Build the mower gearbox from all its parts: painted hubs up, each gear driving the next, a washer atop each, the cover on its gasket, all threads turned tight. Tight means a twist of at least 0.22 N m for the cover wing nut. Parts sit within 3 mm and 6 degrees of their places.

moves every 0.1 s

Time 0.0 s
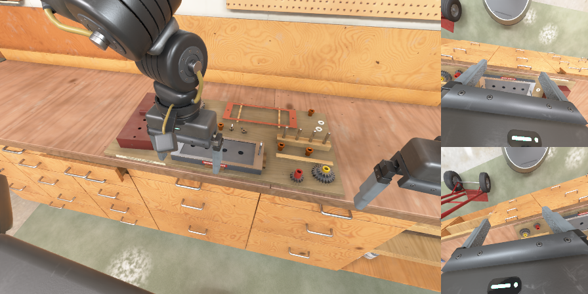C545 R569573286501600500405500530110e627499265 L483581318500600500405500530110e425495332 E517546

R500501502 L501501502
B500500504
B500500513
B500500526
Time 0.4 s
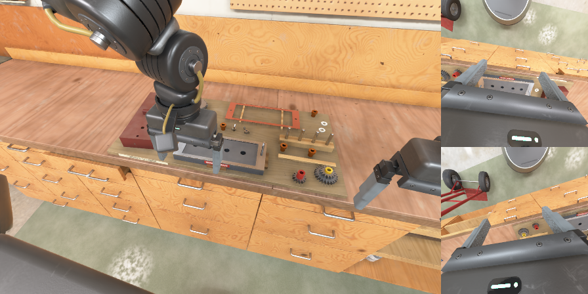C545 R569573286501600500405500530110e627499264 L483581318500600500405500530110e425495333 E517546

L499501502 B500500539
B500500551
L498502502 B500500561
R499501503 B500500568
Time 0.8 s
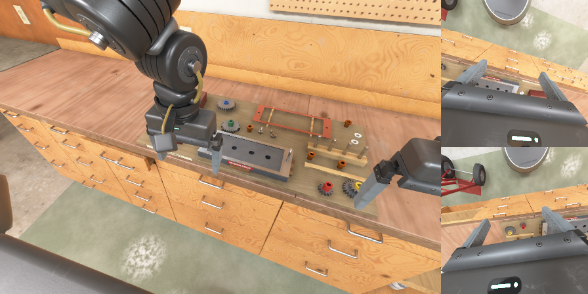C545 R569573286501600500405501530110e628499261 L483581318500600500405500530110e427495334 E517546

B500500572
B500500576
R500500502 B500500576
B501500572
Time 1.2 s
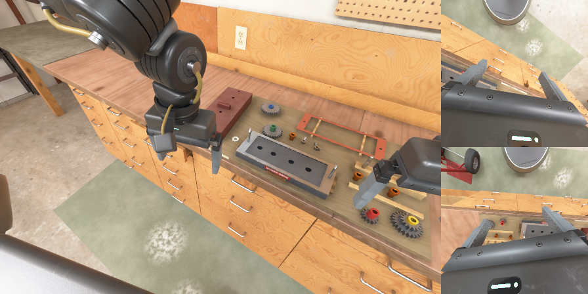C545 R569573286501600500405501530110e628499262 L483581318500600500405500530110e427495334 E517546

B500500569
B500500563
B500500554
B500500543
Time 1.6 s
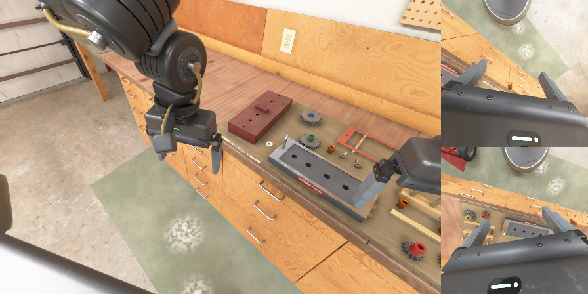C545 R569573286501600500405501530110e628499263 L483581318500600500405500530110e426495333 E517546

B500500532
R502502501 B500500520
L503501502 B501500507
R502501501 B508500500
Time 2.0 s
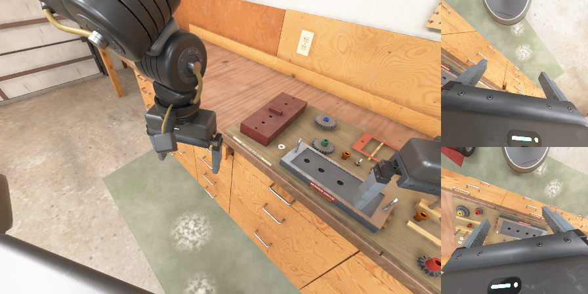C545 R569573286501600500405501530110e627499265 L483581318500600500405500530110e425495332 E517546

B520500499
B532500500
B543500500
B552500500
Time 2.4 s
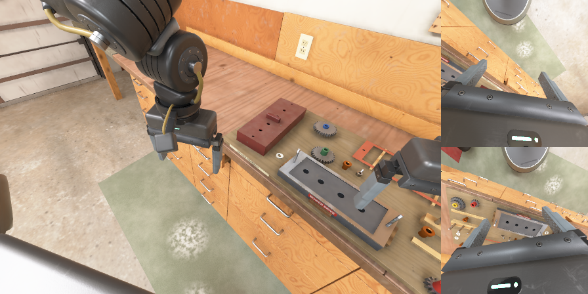C545 R569573286501600501405501530110e626499263 L483581318500600501405500530110e424495330 E517546

L502502505 B558500500
B564500502
B566500499
B563500500
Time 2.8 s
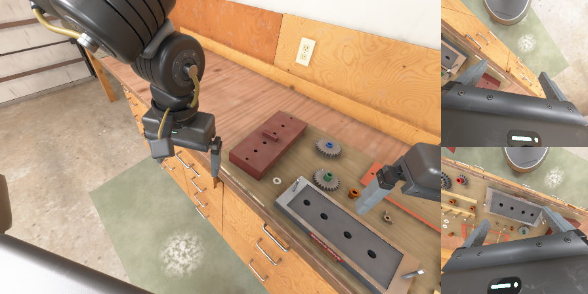C546 R568573282500600500405500530110e624498256 L482581315500600500405500530110e422494324 E517546

B559500501
B552500500
B544500500
B534500501
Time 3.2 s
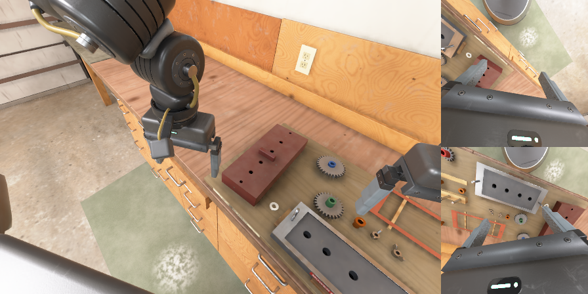C546 R568573282501600500405501530110e625498256 L482582314500600500405500530110e423494324 E517546

B523500501
B510500500
B502500494
B499500481
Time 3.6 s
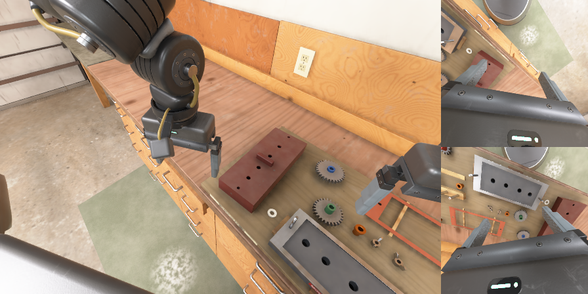C546 R568573282501600500405501530110e626498261 L482581315500600500405500530110e423494327 E517546

B499500465
R503502501 B500500451
B500500440
R503502499 L503501500 B500500433
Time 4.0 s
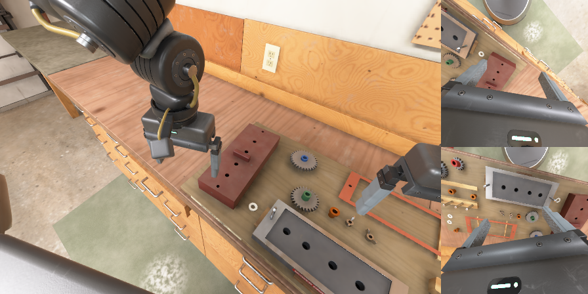C546 R568573282501600500405501530110e625498263 L482581315500600500405500530110e420494325 E517546

B500500429
B500500428
L500501499 B500500432
B500500437
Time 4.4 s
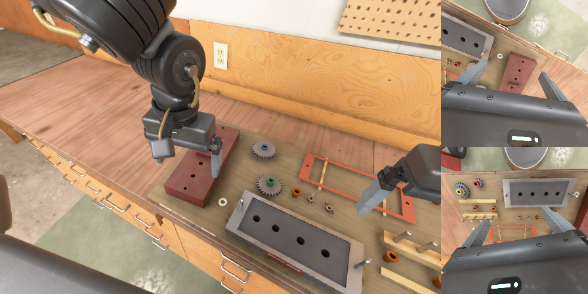C546 R568573282501600500405500530110e625499263 L482581315500600500405500530110e421494326 E517546

B500500446
L499501501 B500500459
R499501500 B500500474
L497501499 B500500489
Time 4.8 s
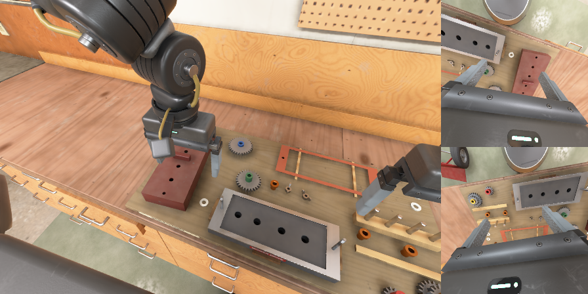C546 R568573282500600500405500530110e625499260 L482581315500600500405500530110e422494328 E517546

R497501501
hold
L499501501
R501501500
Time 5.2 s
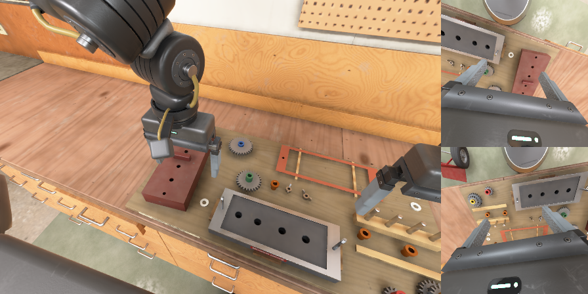C546 R568573282501600500405501530110e626499260 L482581315500600500405500530110e423494328 E517546

hold
hold
hold
hold
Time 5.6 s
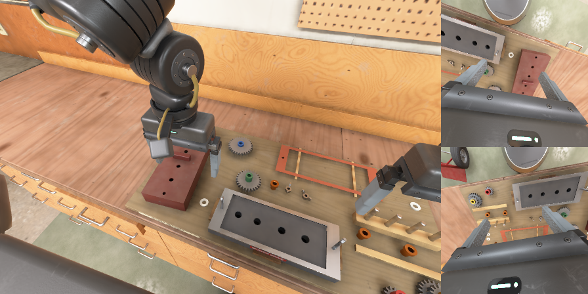C546 R568573282501600500405500530110e626499260 L482581315500600500405500530110e423494328 E517546

E493503
E470512
E440524
E415534
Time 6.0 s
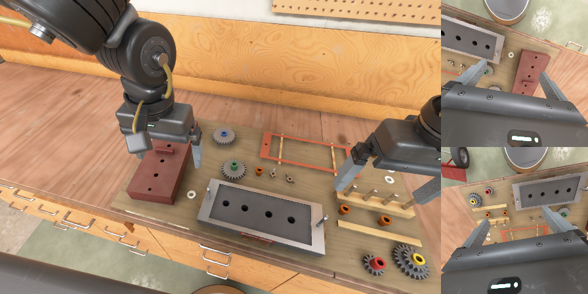C549 R559572293501600500401500515110e620497280 L469580312500600500401500515110e409493316 E508550

E410536
E427529
hold
hold
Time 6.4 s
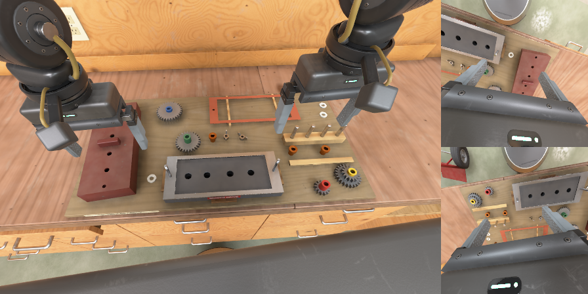C556 R539570310500600500401500486110e601495315 L447578302500600500401500486110e389491288 E491556

hold
hold
hold
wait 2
R503504505500503500460e503497496 L500504506500496500460
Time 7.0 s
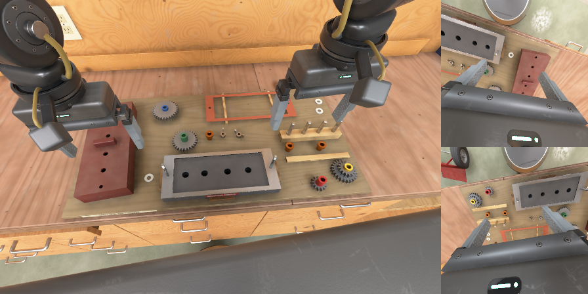C556 R538570310500600500401500485110e600495316 L446578301500600500401500485110e388491287 E491557

R506508511500507500460e507496493 L499508514500492500460
R510513522499512501460e510498492 L498514526500485500460
R515518532500517500500e512500493 L498519538500479500460
R520523540500522500460e511500493 L497523548500473500460
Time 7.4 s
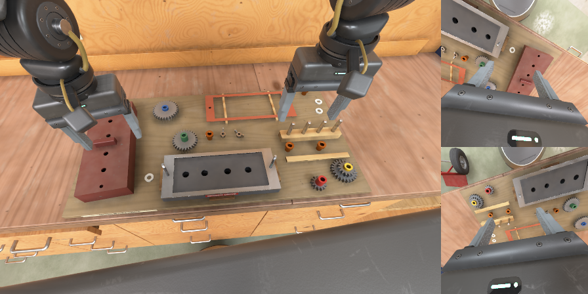C556 R542575319500600500400500500081e603495314 L446582311500600500406500466076e389496293 E491557

R523525544500525500460e510504497 L497525552500471500462
R523526546501526500472e509512504 L497525553500469500500
R523526545501526500500e508519509 L497525552501469500500
R523526545501526500500e507522511 L496526552501469500500
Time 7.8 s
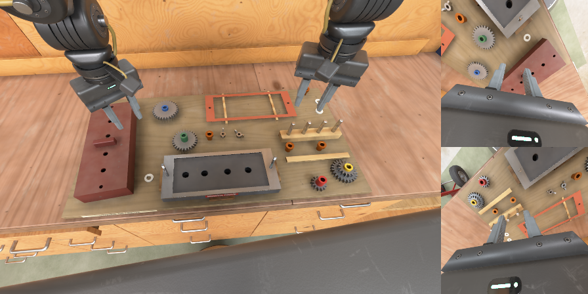C556 R551584336500600499406500534038e607500315 L445592332500600499428500431038e394505302 E491557

R523526545501526500500e505520511 L496526553501470500500
R522527545501525500500 L497525549501472500500
R522527545501526500500 L498525543501476500500
R522526545500526500500 L499522528501484500500
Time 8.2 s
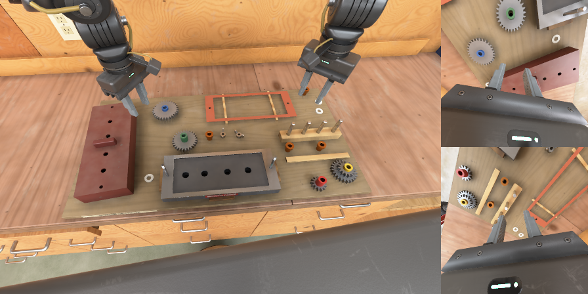C556 R560595354500600500424500565038e608509320 L443602351500600499460499408038e401515310 E491557

R522525545500526500500 L499517515501491500500
R521525544501525500500 L500510505
R521525544501525499500
R522526545501526499500
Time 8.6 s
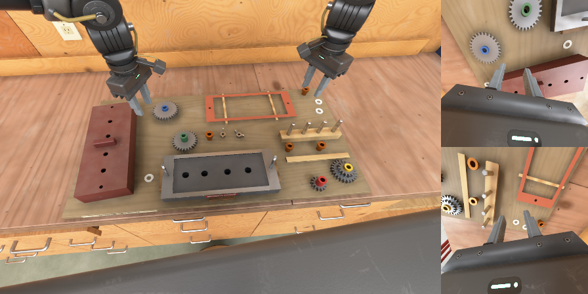C556 R569605372500600499452501588038e605518326 L443607355500600500467500406038e403518312 E491557

R521526545501526500500
R521527545501526500500
R521526545501526500500
R519525542501524500500
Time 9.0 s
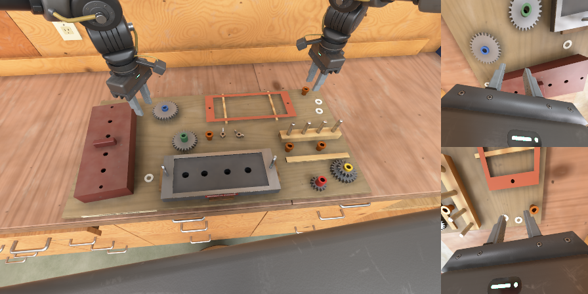C556 R579615390500600499486501599038e596528334 L443607355500600500467500406038e403518312 E491557

R516523537501521500500
R510519524501514500500
R503514512
R500509504500502500500
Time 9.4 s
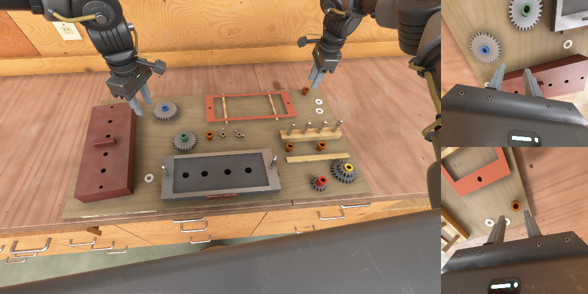C556 R584622400500600500507500600038e586538339 L443607355500600500467500406038e403518312 E491557

R500505502500501500500
hold
hold
R499502500
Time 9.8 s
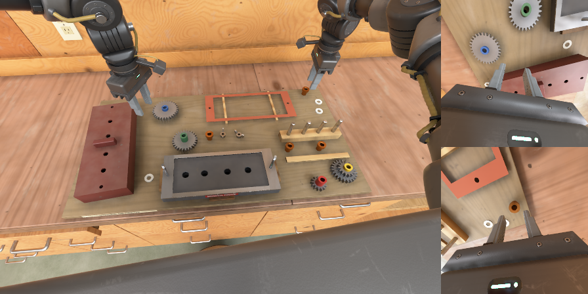C556 R584624401500600500508500600038e584540340 L443607355500600500467500406038e403518312 E491557

hold
hold
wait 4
L500502500
hold
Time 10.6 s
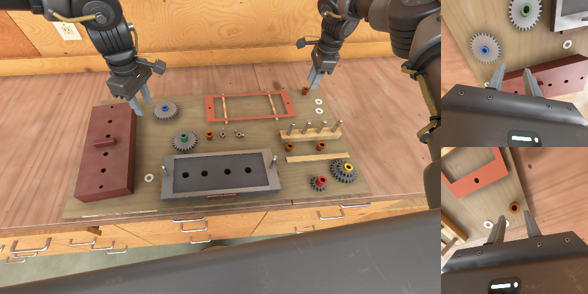C556 R584624401500600500508500600038e584540340 L443607355500600500467500406038e403518312 E491557

hold
hold
R498504500
R496508500
R494514501
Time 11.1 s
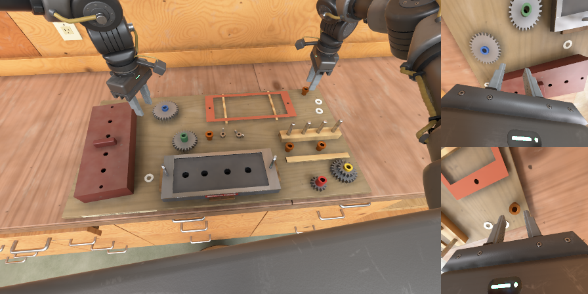C556 R583625401500600500508500600038e584541340 L443607355500600500467500406038e403519312 E491557

R494517502
R496516501
R498512501
hold
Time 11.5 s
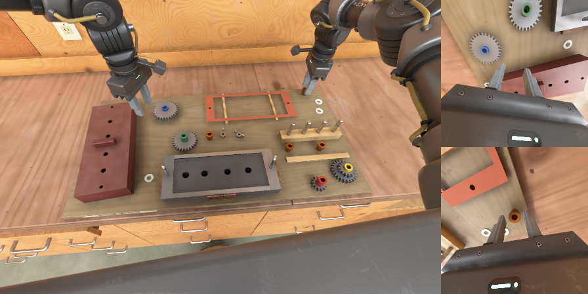C556 R581631402500600500508500600038e582545341 L443607355500600500467500406038e403519312 E491557

R500503499
hold
R500501500500500500462
hold
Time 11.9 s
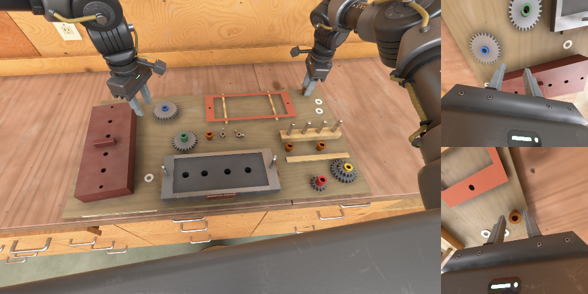C556 R581631402500600500508500600038e582545341 L443607355500600500467500406038e403519312 E491557

R500501500
hold
hold
hold
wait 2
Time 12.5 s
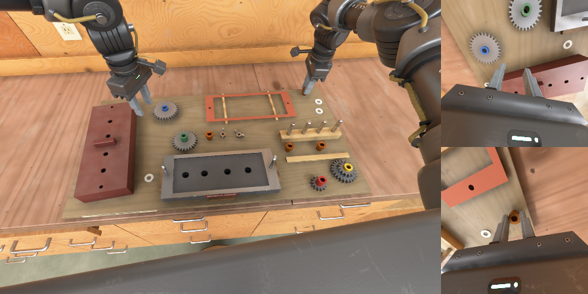C556 R581631402500600500508500600023e582545341 L443607355500600500467500406038e403519312 E491557

R499494499 L499501501500497500500
R497486497 L499501503500493500500
R488478489 L499501505500486500500
R477475479 L499501507500480500500
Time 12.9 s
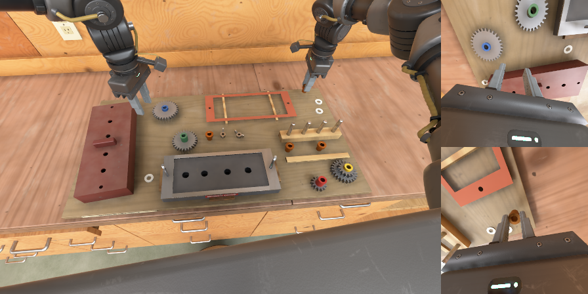C556 R578625399500600500508500600023e585540340 L443607357500600500480500402038e403519313 E491557

R467478469 L499501509500477500500
R460486462 L498501509500478500500e507500502
R457494459 L498502507500483501500e508496501
R456499459 L499502505500489501500e507494500
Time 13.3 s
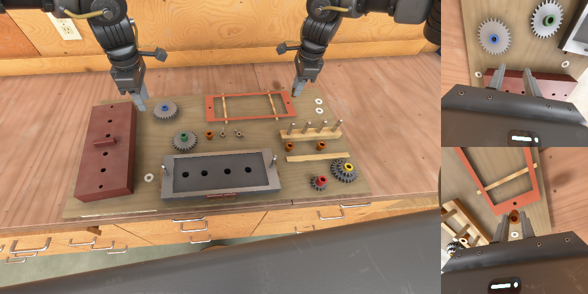C556 R563619384501600500508500600023e594532336 L442607360500600500507500400038e406520314 E491557

R456501460e501492498 L500501503500495500500
R456502459e493489500
R455502458e490490501
R455502458 L499501499501500500500
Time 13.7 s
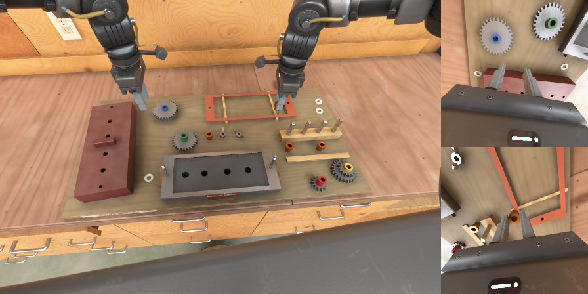C556 R545619368501600500508499600023e592529336 L442607361500600500510500401038e407519314 E491557

R455502459
R456502459
R456502458
R456502459e467490505
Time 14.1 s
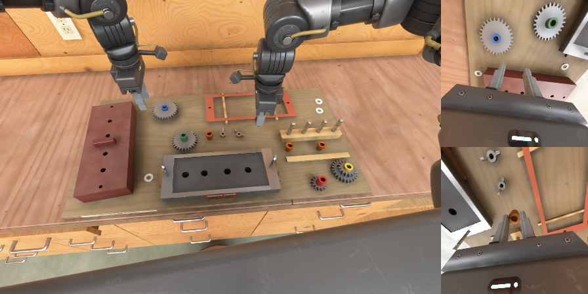C556 R527620352500600500508500600023e583529338 L442607361500600500510500401038e406519314 E491557

R455501459e461486504
R456501459e458488503
R456501458e456494502
R456502459e455498501
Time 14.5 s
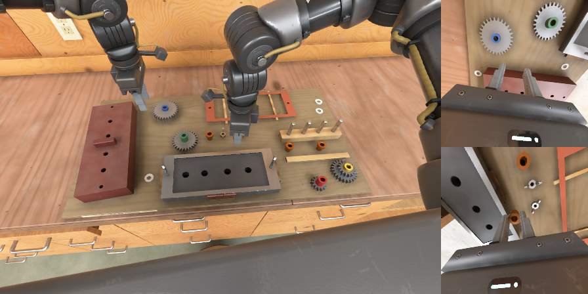C556 R509620335501600500508500600023e566526340 L442607361500600500510500401038e407519314 E491557

R456502460e452500499
R457502460e451499496
R459502461e451498493
R464502466
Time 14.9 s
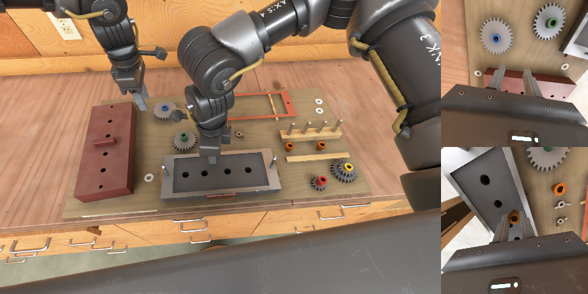C556 R492620320501600500508500600023e546526339 L442607361500600500510500401038e407519314 E491557

R475505477
R487507488
R496507496
R499505498
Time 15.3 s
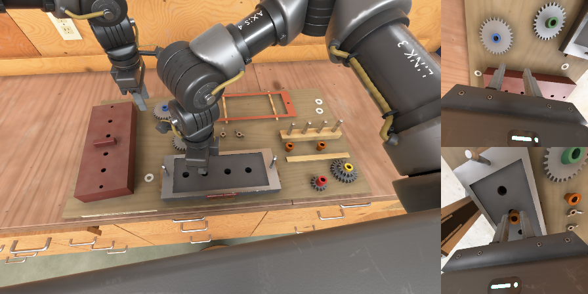C556 R487623315500600500508500600023e537528337 L442607361500600500510500401038e406519314 E491557

R499503499
hold
hold
hold
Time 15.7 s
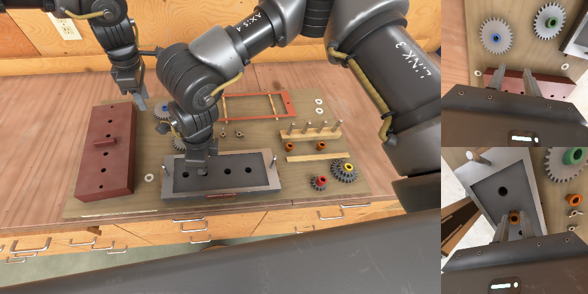C556 R487623315500600500508500600023e537528337 L442607361500600500510500401038e407519314 E491557

hold
hold
hold
R500502500
R501504500
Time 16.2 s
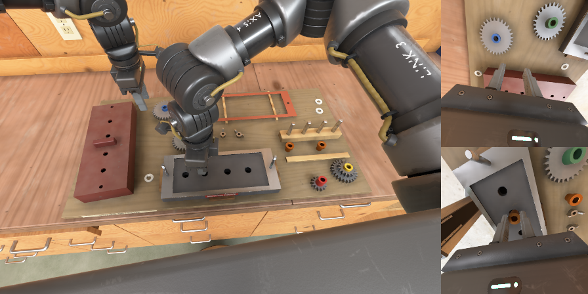C556 R487623315500600500508500600023e537529337 L442607361500600500510500401038e406519314 E491557

R501506501
R501506501
R500506500
R500506499
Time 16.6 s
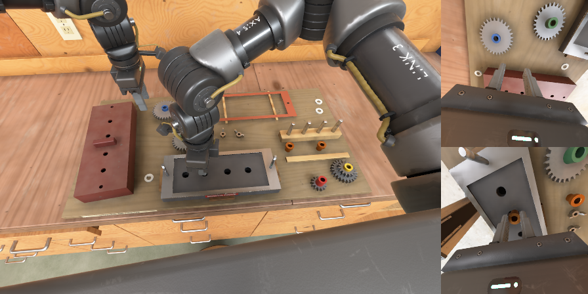C556 R487625315500600500508500600023e537530338 L442607361500600500510500401038e406519314 E491557

R500508499
R500501500
hold
hold
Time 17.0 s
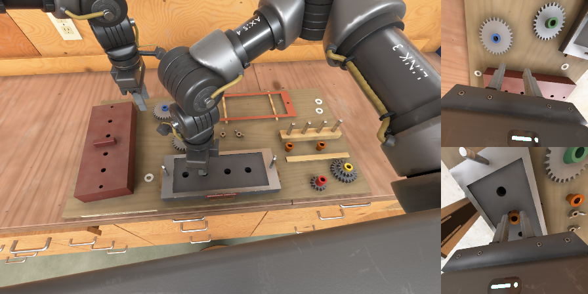C556 R487625315500600500508500600023e537530338 L442607361500600500510500401038e406520314 E491557

hold
hold
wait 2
R500502500
R500504499
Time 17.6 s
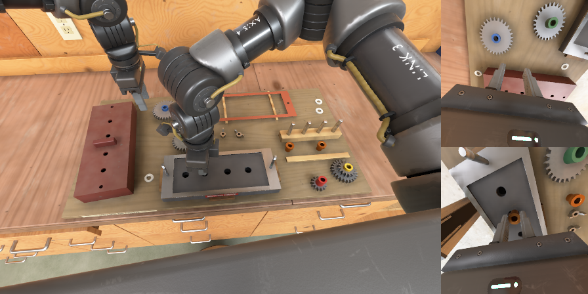C556 R487625315500600500508500600023e537530338 L442607361500600500510500401038e406519314 E491557

hold
hold
R500504500500500500500
hold
R501504499
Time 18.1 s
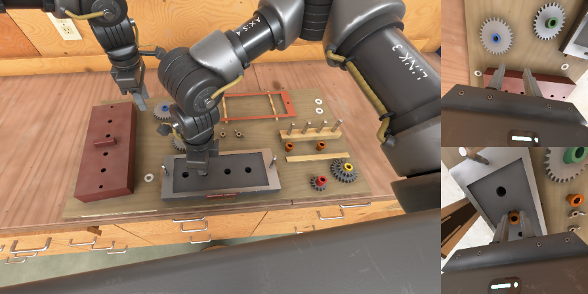C556 R487625315500600500508500600023e537530338 L442607361500600500510500401038e406520314 E491557

R500504499
hold
R499504500
hold
R498503501
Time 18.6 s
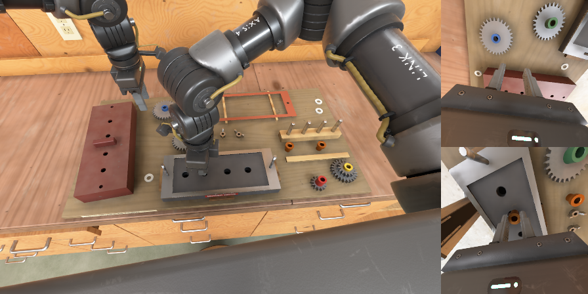C556 R487625315500600500508500600023e536530338 L442607361500600500510500401038e406520314 E491557

R499504501
R500504502
hold
R502503501
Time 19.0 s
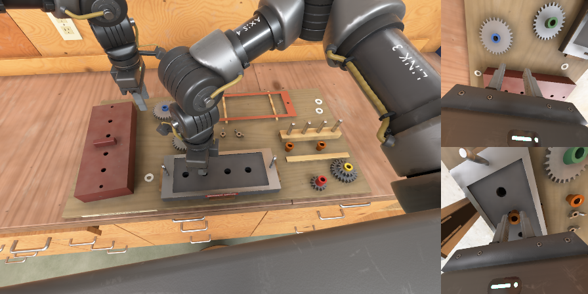C556 R487625315500600500508500600023e537530338 L442607361500600500510500401038e406520314 E491557

R503504501
hold
R502504499
R502504499
